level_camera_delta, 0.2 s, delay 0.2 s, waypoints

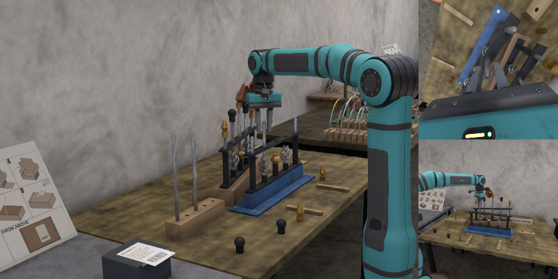R 173 392 1779, 0 100 -1, -98 0 -20, 26. Base. Camera 1410, -1 23 97, 100 3 0

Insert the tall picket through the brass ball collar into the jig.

R490430490500501500500 B500500500
